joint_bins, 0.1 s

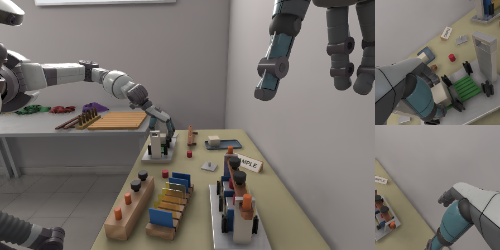R joints 23 110 19 91 105 -64 8, 680 -611 430, 0 0 -100, 100 0 0, 119, tips 21 -14 152, 30 130 154, 6 130 155. L joints 122 60 -107 121 54 -50 51, 676 175 63, 0 0 -100, -91 42 0, 47, tips 22 -23 153, 34 -91 155, 9 -91 155. Torso joints 408. Base. Camera 446 -784 461, 35 88 -32, 93 -37 -2

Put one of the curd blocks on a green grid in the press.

128 128 128 128 128 128 128 255 128 128 128 128 128 128 128 128 128 127 128 128 128 127 128 128 95 128 128 128 128 128 128 128 128 128 128 128 128 128
